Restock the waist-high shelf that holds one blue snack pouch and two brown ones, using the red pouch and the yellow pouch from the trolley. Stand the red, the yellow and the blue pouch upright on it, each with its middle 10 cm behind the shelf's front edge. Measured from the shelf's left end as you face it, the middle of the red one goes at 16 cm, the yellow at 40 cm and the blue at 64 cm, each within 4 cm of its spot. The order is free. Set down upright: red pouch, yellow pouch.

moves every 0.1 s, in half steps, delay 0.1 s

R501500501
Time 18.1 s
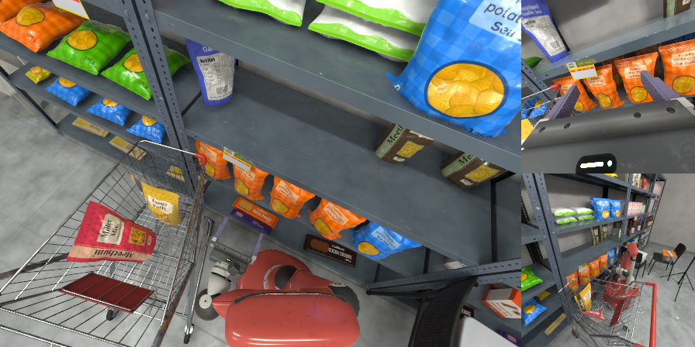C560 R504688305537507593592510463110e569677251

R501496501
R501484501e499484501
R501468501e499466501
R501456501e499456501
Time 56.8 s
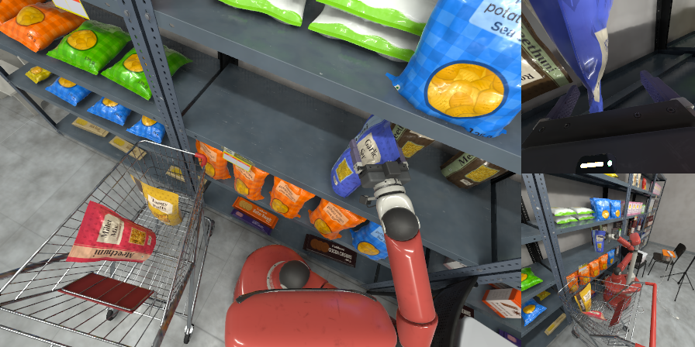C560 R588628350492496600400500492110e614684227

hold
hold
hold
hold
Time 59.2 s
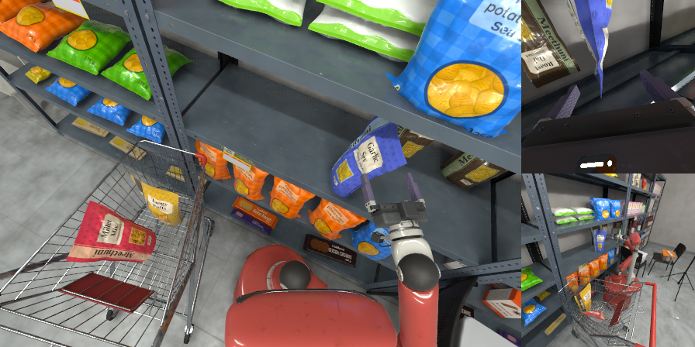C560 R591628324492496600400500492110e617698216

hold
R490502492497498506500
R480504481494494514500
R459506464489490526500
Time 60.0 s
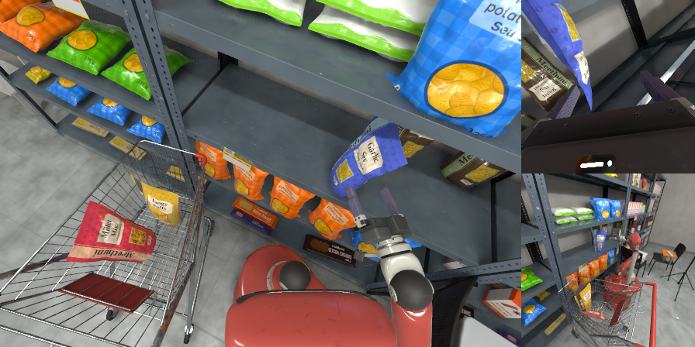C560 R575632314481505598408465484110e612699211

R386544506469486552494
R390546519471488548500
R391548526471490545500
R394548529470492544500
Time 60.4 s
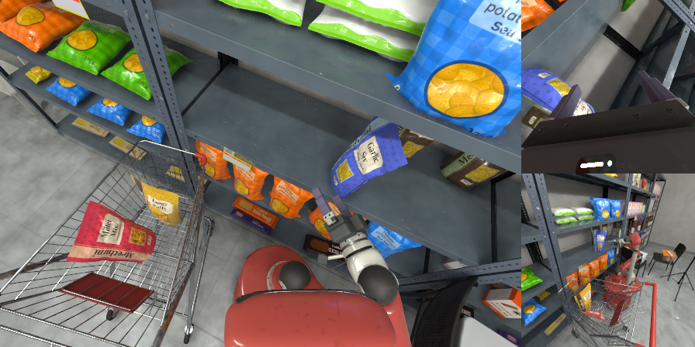C560 R552641315468516594429430488103e603693207

R394548532468494542496e464458508
R392548530467494541500
R394548529467496541500
R394548529466498539500
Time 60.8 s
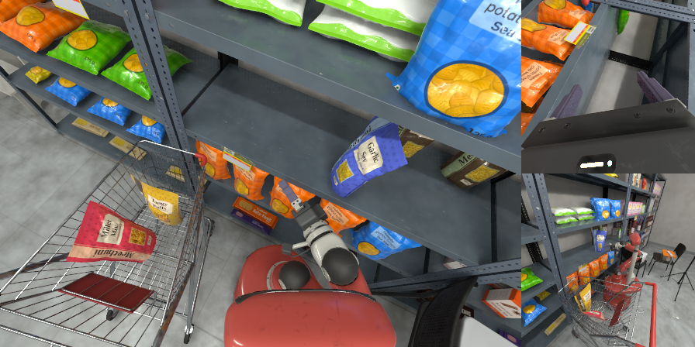C560 R529652321458526587455411505099e594684208

R394548529464498538496
R397548529463498536500
R397550526464500535500
R395550525463502534500
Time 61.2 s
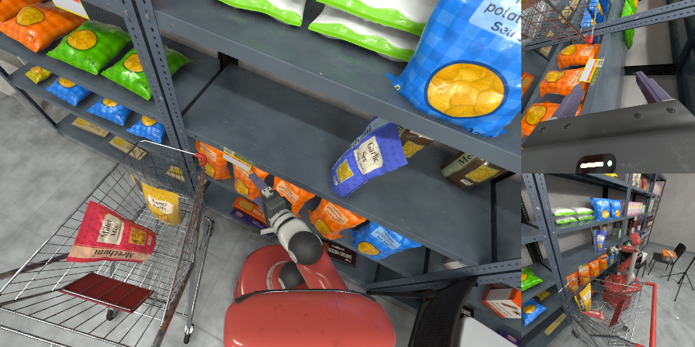C560 R506662327450535579481406529095e583673212

R396552522462504532496e454446547
R397554521460504531500e454448553
R399554519459506529500e448452556
R397554518460506528500
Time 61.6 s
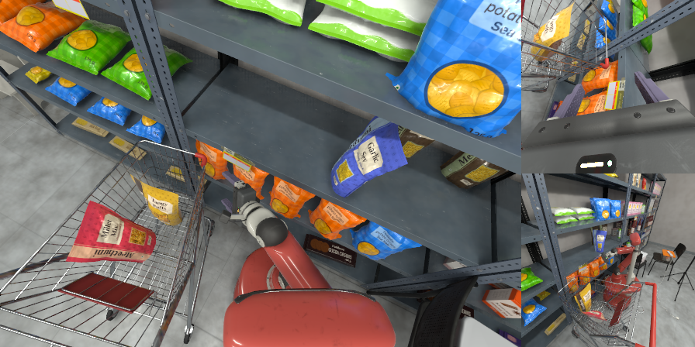C560 R484673331443544570503417555091e572662222

R397556515459508526496
R399558514459508524500
R399558511461510522500
R399560508459512521500
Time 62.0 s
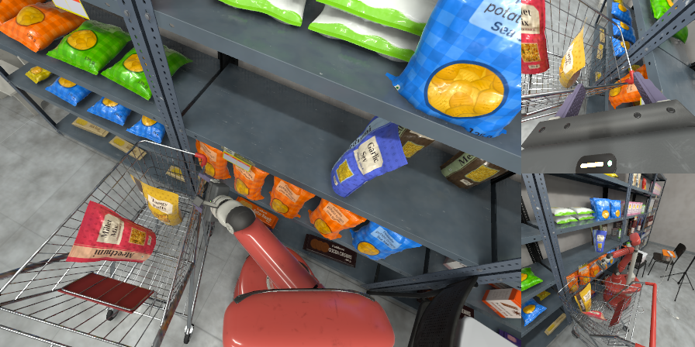C560 R462686334439553559522439577087e560653234

R402558505461512519495
R413554506464510517500
R426546505468510513500
R448530502478508509500
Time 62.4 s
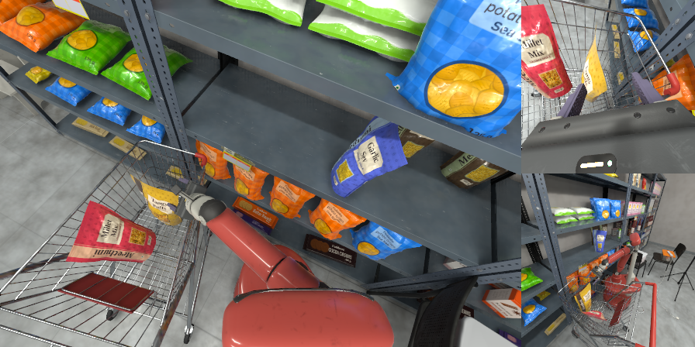C560 R442698335437560549536467587082e546648249

R467516500487504506500
R486506499
R496500501499500501500
hold
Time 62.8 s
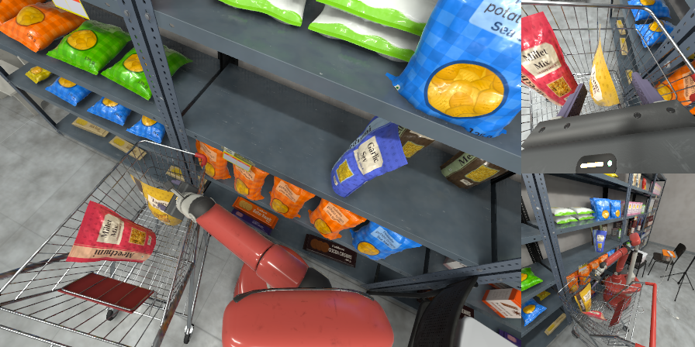C560 R436702335436562545539476589082e541647256

hold
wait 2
R504498499
R506498497
hold
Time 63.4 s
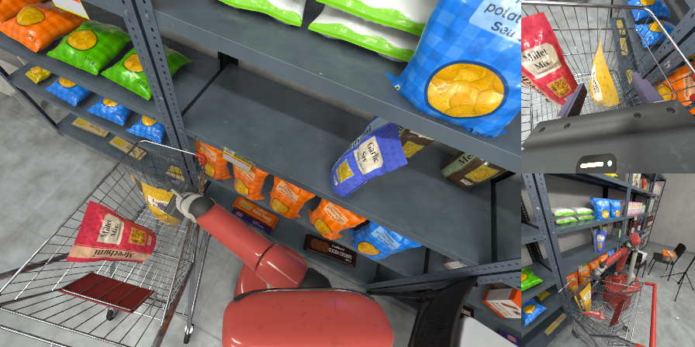C560 R436702335436562545539476589082e541647256

hold
hold
R497504503
R488512508500498500500
R479522516e476498527
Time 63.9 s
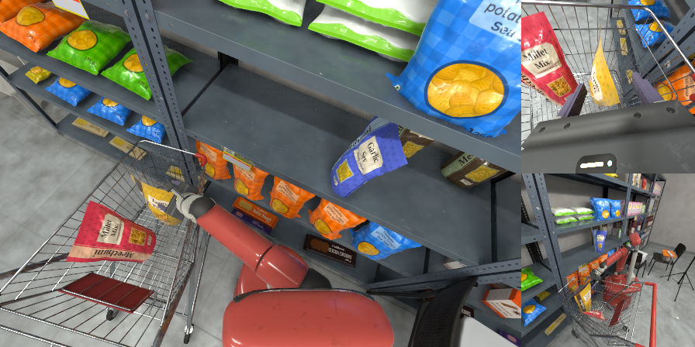C560 R436702335436562545539476589082e541647256

R471528521499496499496e464500532
R466532522e459504532
R468532524500496500500e458506528
R468530521500496500496e455510522
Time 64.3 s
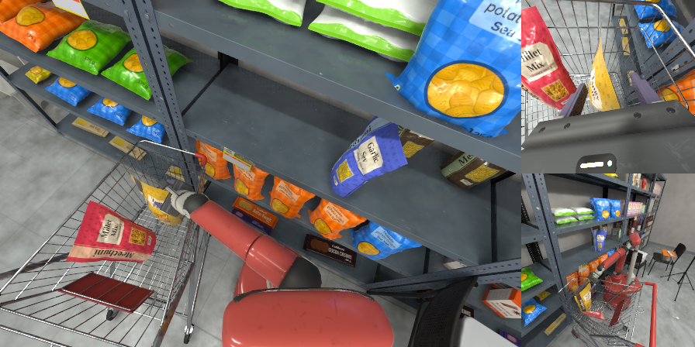C560 R429708339436563544537476590078e534647263

R471530518e455510516
R472526517499500501486e460510515
R481520515e471508513
R490512509e480506508
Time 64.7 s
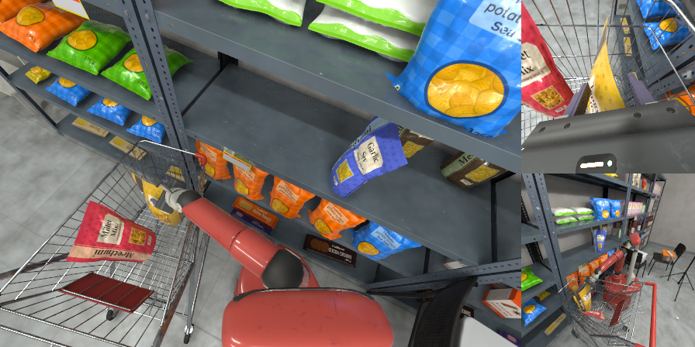C560 R422715343435563542536476590060e525649267

R494504503
hold
hold
R503498500501500501490
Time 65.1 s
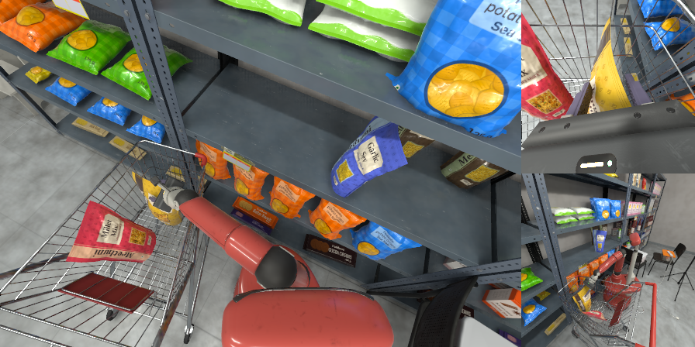C560 R420717345435563542536476590060e522650268

R503498500500500500460
R501498499500500500490
R501498499500498500490
R501498499500500500463
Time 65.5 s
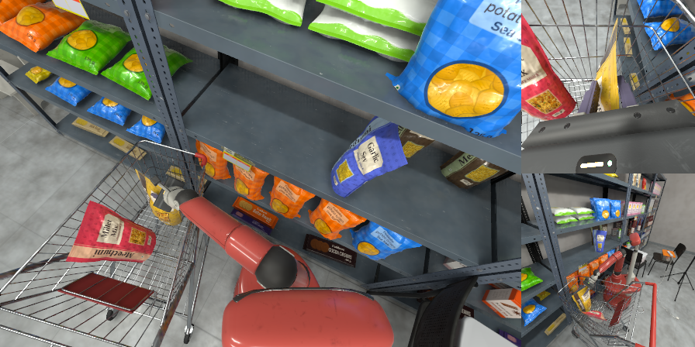C560 R420717345435563543536476590037e523650268

hold
hold
hold
hold
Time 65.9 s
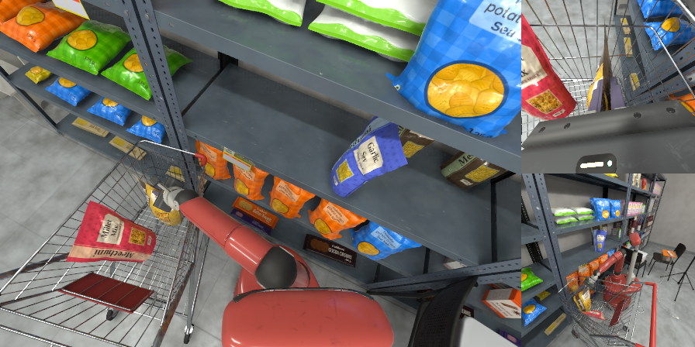C560 R420717345435563542536476590004e522650268

hold
hold
hold
hold
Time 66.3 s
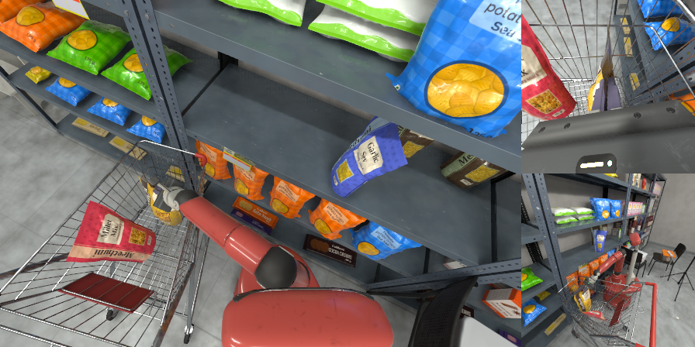C560 R420717345435563543536476590002e522650268

hold
R503496497
hold
hold
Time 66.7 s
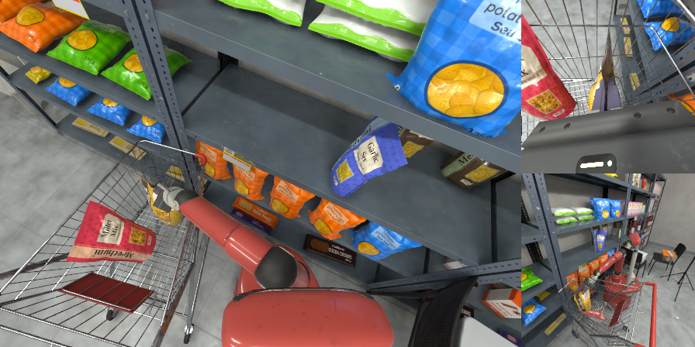C560 R420717345435563542536476590002e523650268

hold
hold
hold
hold
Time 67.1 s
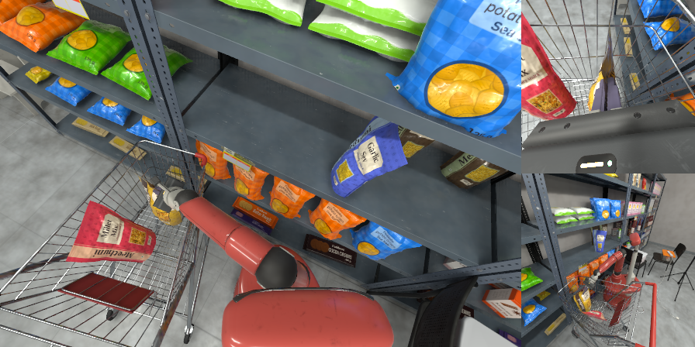C560 R421717345435563542536476590002e523650268

hold
hold
R501490499503498500500
R501480499
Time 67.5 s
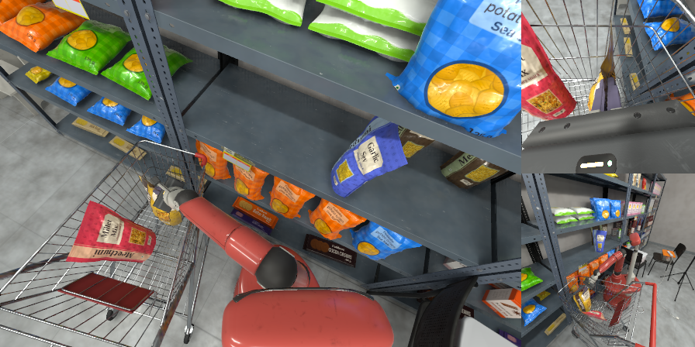C560 R421717345435563543536476590002e523650268

R501464499504496499500
R501448499507494499500
R503426500510492499500
R503412500513492499500
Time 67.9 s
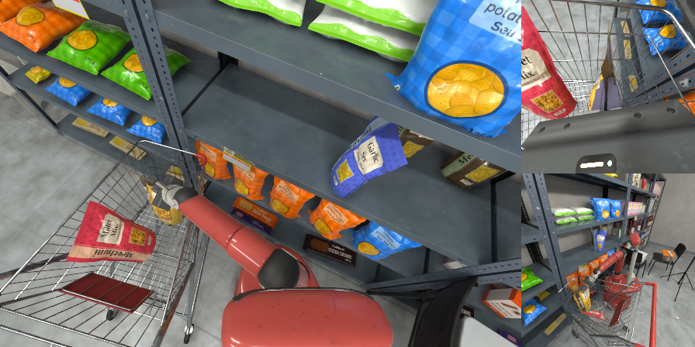C560 R420710345434562543533473590002e524649267

R501400499513492499500
R503398497514490498500e519496497
R506396497514490498500e520496501
R506394497514490498500e515496502
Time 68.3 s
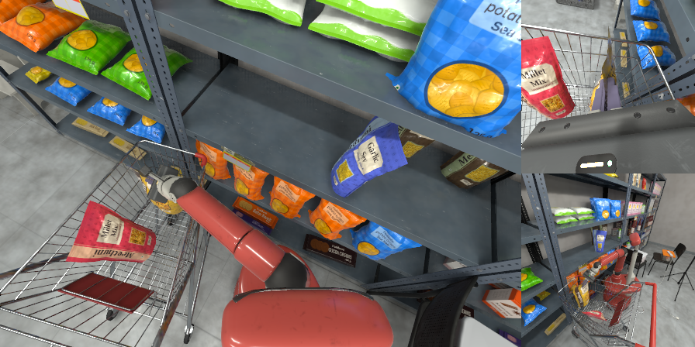C560 R421691345432559544527465590002e529648265

R507392496516490496500e510496502
R509392495517490498500e507498505
R509390495517490498500e503500506
R509388495517490498500e495500507
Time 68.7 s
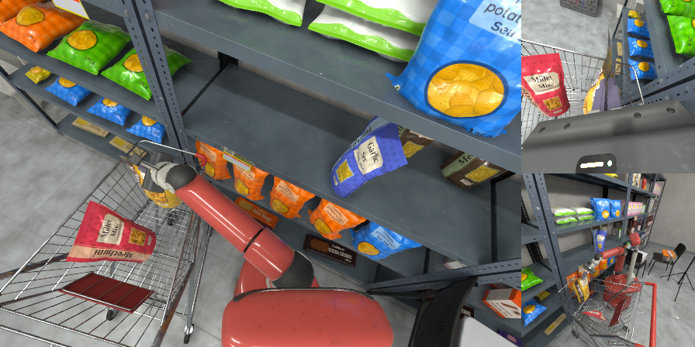C560 R422669344430556545520455587002e532647266

R512386495517490498500e488502508
R512388495517490498500e480504508
R512390495516492496500e470506511
R510396493516492496500e462510515
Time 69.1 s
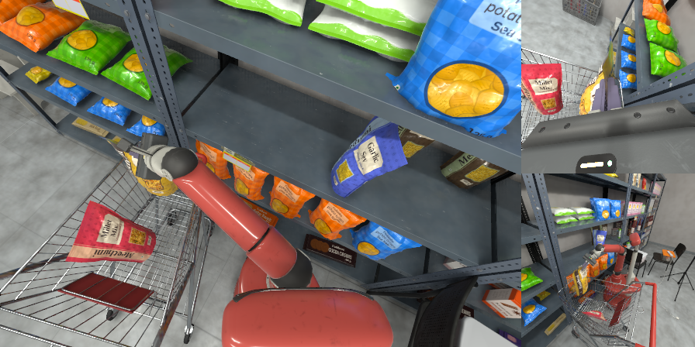C560 R424645343428553546513445583002e530648268

R509410495514492498500
R507428496513494499500
R506448497508496500500
R506466497506498500500
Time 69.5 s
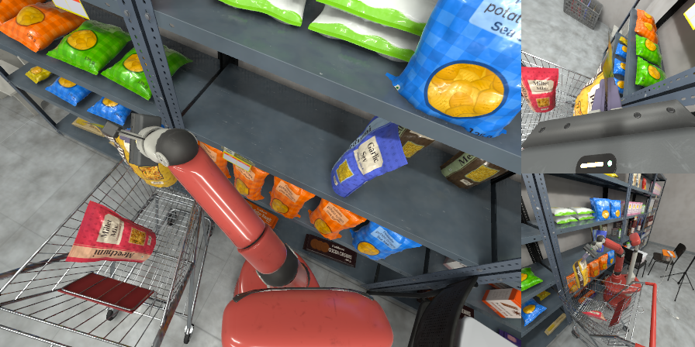C560 R425627342427550547507437578002e522650271

R504482499
hold
hold
hold
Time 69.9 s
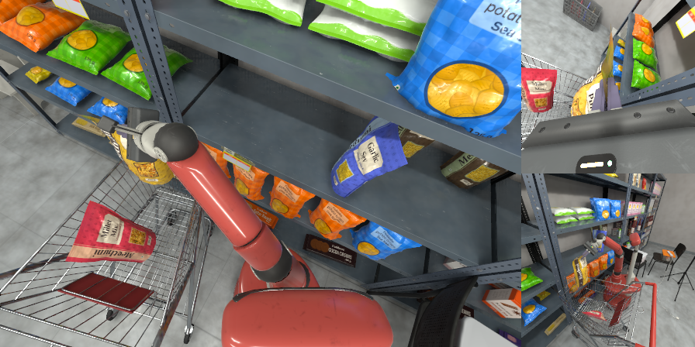C560 R425623342427549547506436576002e520651273

hold
hold
hold
hold
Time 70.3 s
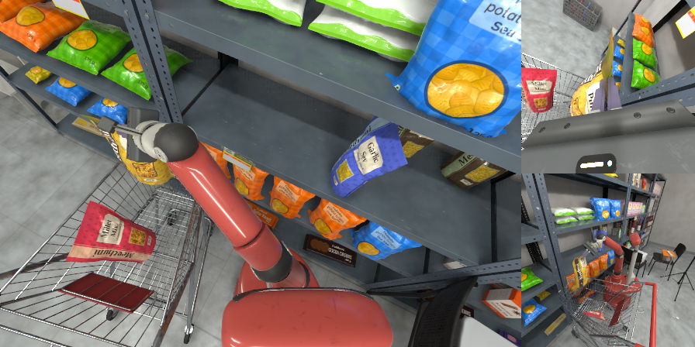C560 R425623342427549547506436576002e520651273

hold
hold
R503496497501500501500
hold
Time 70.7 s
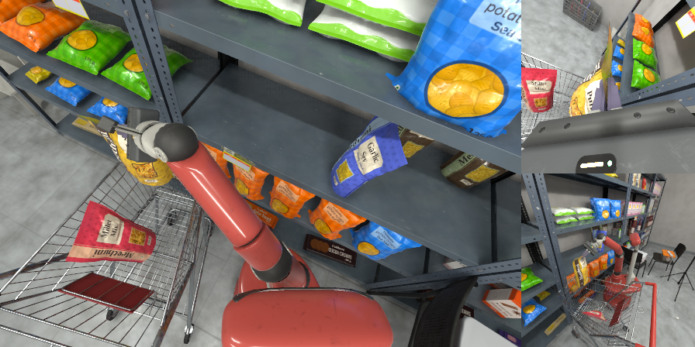C560 R425623342427549547506436576002e520651273

R504494499
hold
hold
hold
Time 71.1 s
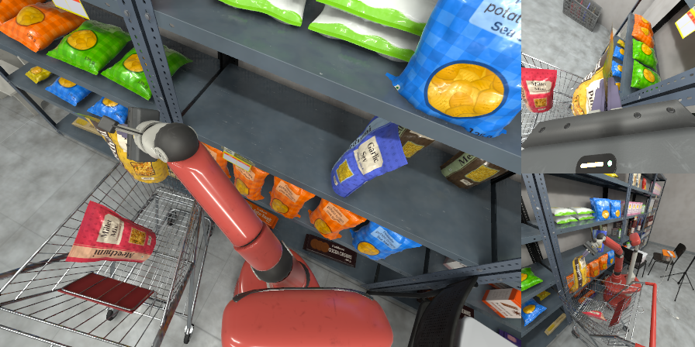C560 R425623342427549547506436576002e520650273

hold
hold
hold
hold
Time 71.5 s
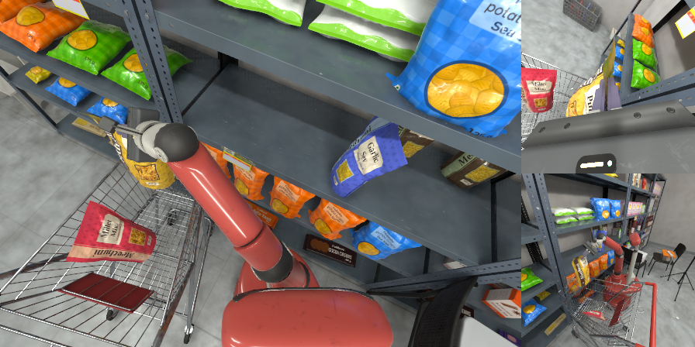C560 R425623342427549547506436576002e520650273

hold
hold
hold
hold
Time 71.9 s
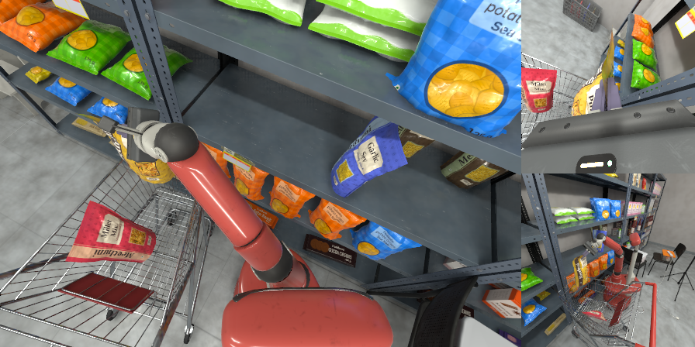C560 R425623342427549547506436576002e520650273

hold
R510496502501502501500
R521494508503504500500
R536492513506508500500
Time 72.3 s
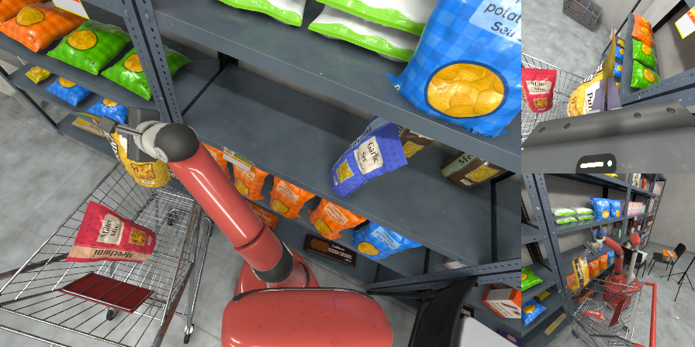C560 R426623342427549548507435576002e521650273

R550490519506510500500
R568488527506514500500
R579488536507518499500e558484496
R575488532507518499500e564484504
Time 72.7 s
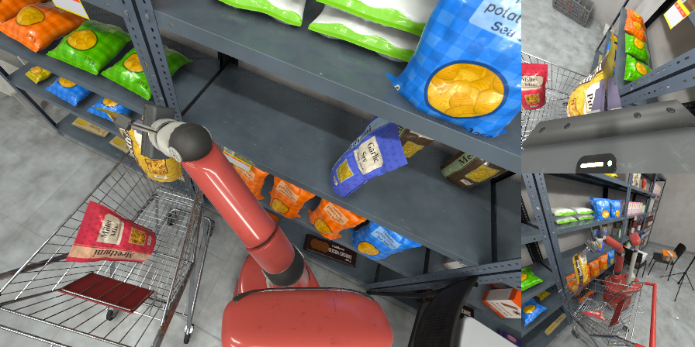C560 R436622347431548554512433573002e528648271

R565490527507516499500e554490505
R558492525507514499500e533496494
R561494526507514499500e517498477
R574490528509514498500e505500461
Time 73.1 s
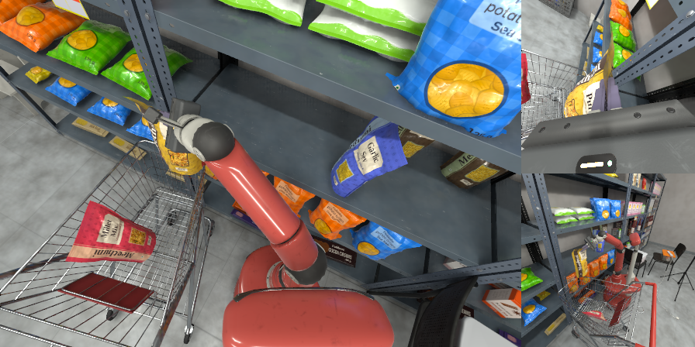C560 R450620354438546564519430569002e540645271

R585488531509514498500
R593488534509516498500
R597492536510516496500
R598494533510512496500
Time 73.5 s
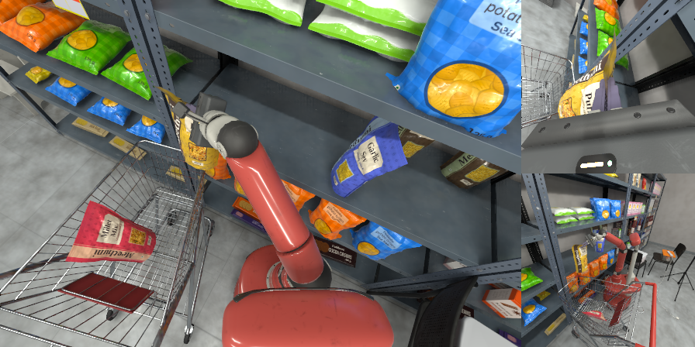C560 R466619361446544572524426563002e541646264

R595494530510510496500
R592496527509508495500
R588498525509506495500
R587500524507504496500
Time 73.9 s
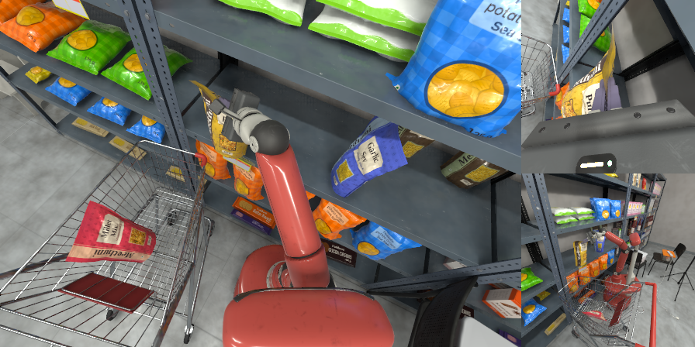C560 R486619367453540578526421556002e543646257

R582500522507502496500
R581500521507502496500
R580500519507500496500
R578502518509498495500
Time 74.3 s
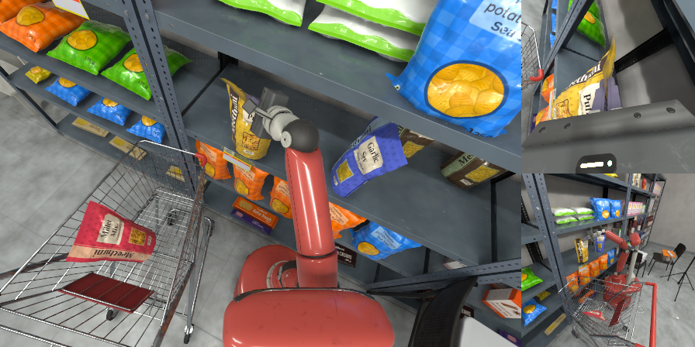C560 R503619372455538581524418552002e546646255

R577504516509498495500
R577502516509498495500
R576502515507496496500
R567510515507496496500
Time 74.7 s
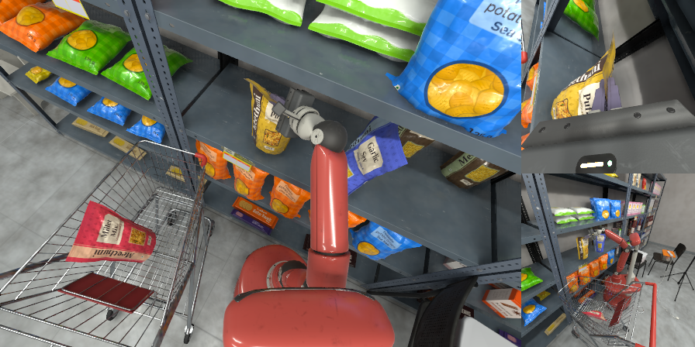C560 R520620376455535582520415548002e549646255

R557518513
R538522506504500499500
R523522501
R510520499501500499500
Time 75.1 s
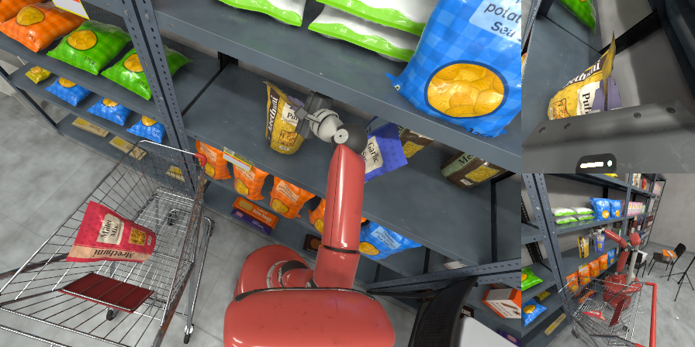C560 R531624379454534582518413546002e551646254

R504514499
R503510497
R503504497
hold
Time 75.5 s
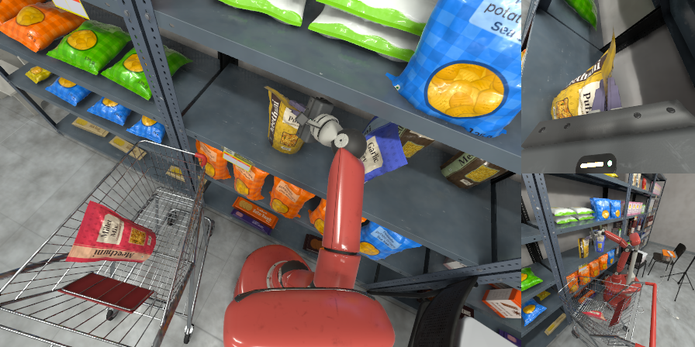C560 R532628378455534582517413545002e552647252

R503500500
hold
hold
hold
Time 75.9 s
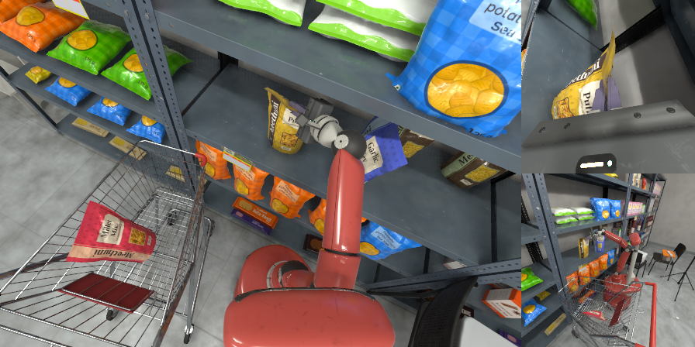C560 R532628378455534582517413545002e552647252

hold
hold
hold
hold
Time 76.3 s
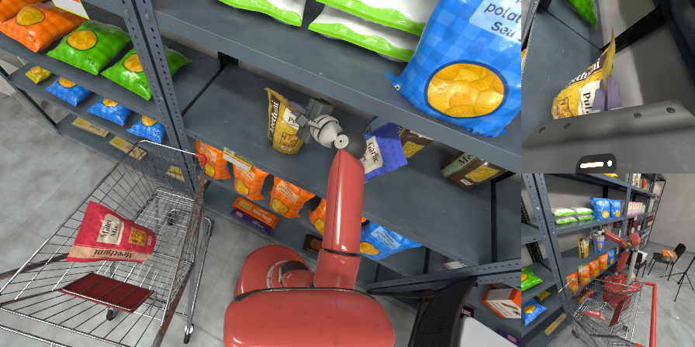C560 R532628378455534582517413545002e552647252

hold
hold
hold
hold
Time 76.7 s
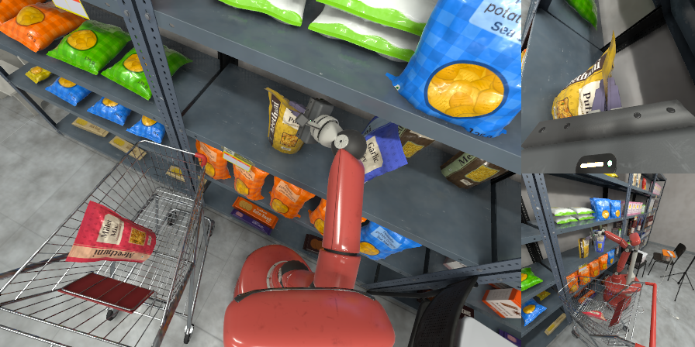C560 R532628378455534582517413545002e552647252

hold
hold
hold
hold
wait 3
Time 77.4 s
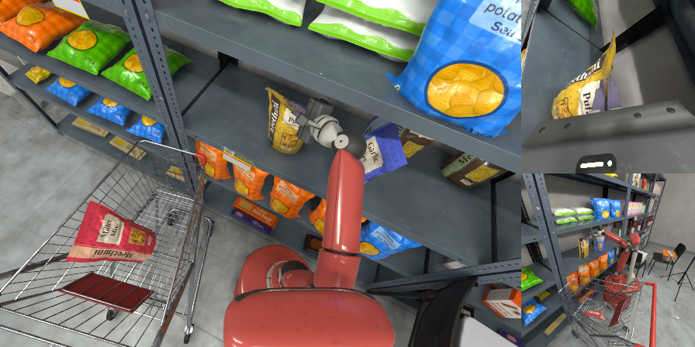C560 R532628378455534582517413545002e552647252

hold
hold
hold
hold
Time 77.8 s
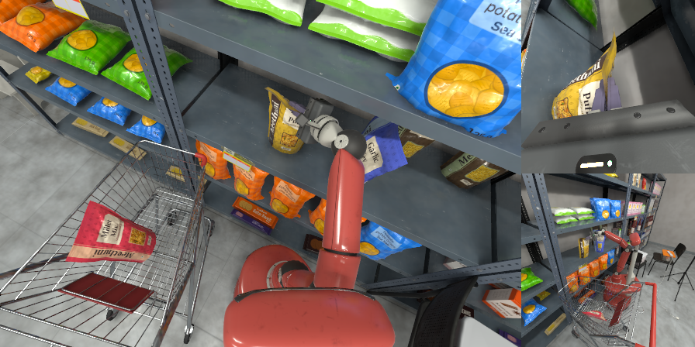C560 R532628378455534582517413545002e552647252

hold
hold
hold
hold
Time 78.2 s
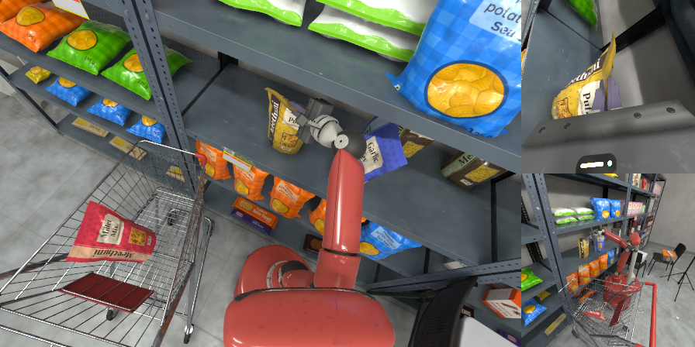C560 R532628378455534582517413545002e552647252

hold
hold
hold
hold
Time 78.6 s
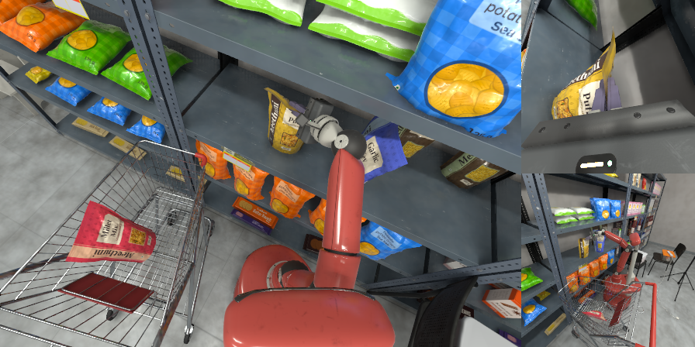C560 R532628378455534582517413545002e552647252

hold
hold
hold
hold
